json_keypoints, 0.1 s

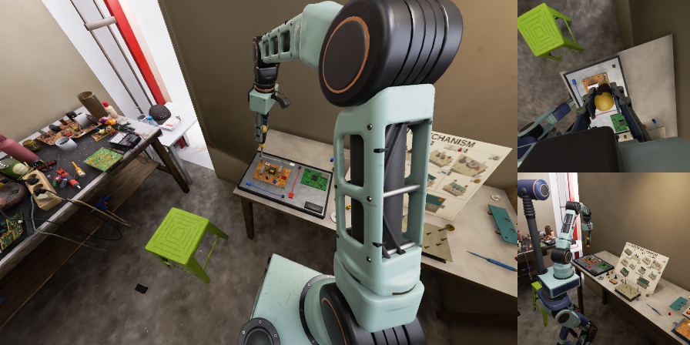R 483 347 1010, 0 4 -100, 100 -6 0, 32. Base. Camera -11 162 1462, 56 22 -80, 37 -93 0
{"arm": {"points": [483.1, 342.5, 1130.4, 457.4, 348.4, 1010.5, 509.1, 345.3, 1010.5]}, "base": [0.0, 0.0, 0.000]}

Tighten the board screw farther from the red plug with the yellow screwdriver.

{"arm": {"points": [484.2, 340.1, 1130.4, 463.7, 335.5, 1010.3, 502.5, 353.7, 1010.7]}, "base": [0.0, 0.2, 0.000]}
